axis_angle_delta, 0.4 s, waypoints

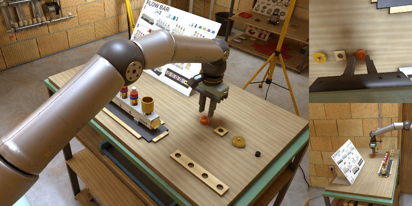R 730 16 77, 0 0 -100, -2 100 0, 28. Base. Camera 83 -424 668, 54 59 -59, 74 -67 2

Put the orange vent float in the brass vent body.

position: 0.0 0.0 -1.9; rotation: -0.01 -0.09 -1.00 0.1
base: 0.0 0.0 0.0
